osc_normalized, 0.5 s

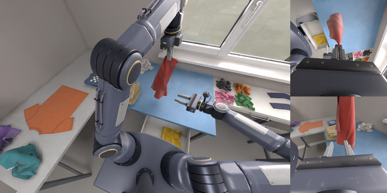R 434 -73 1028, 29 92 -27, 95 -30 0, 35. L 513 42 1247, 7 -13 -99, 95 -30 11, 2. Base. Camera 40 21 1555, 53 18 -83, 32 -95 0

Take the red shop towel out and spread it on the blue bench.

[0.087, 0.285, 0.070, 0.022, -0.009, 0.028, 0.46, 0.000, 0.000, 0.000, 0.000, 0.000, 0.000, 1.00, 0.000, 0.000, 0.000]
